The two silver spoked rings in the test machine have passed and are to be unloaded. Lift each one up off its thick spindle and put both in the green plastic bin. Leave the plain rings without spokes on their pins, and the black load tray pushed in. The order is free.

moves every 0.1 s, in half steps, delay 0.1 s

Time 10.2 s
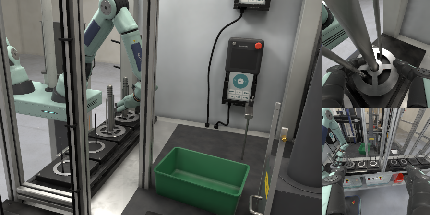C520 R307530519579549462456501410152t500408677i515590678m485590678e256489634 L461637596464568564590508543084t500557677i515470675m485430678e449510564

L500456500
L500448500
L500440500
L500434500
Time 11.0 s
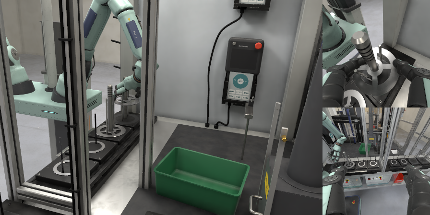C520 R307530519579549462456501410152t500408677i515590678m485590678e256489634 L461613596465569563590507543084t500557677i515470675m485430678e440496584

L498416502494500498500
L498416502492500496500
L498416502492500496500
L498416502494498496500
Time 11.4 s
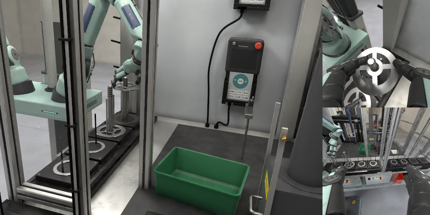C520 R307530519579549462456501410152t500408677i515590678m485590678e256489633 L461596596467574559591507542084t500557677i515470675m485430678e434490605

L500418502494498496500
L502418498494498496500
L510422486494492496500
L519430471494484498500
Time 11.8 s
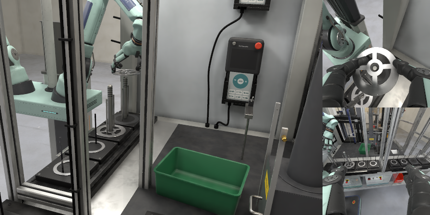C520 R307530519579549462456501410152t500408677i515590678m485590678e256489633 L461578597470579554591506542084t500557677i515470675m485430678e428489621

L531458451496474498500
L540488437498466498500
L544506431498462500500
L546512429500462500500
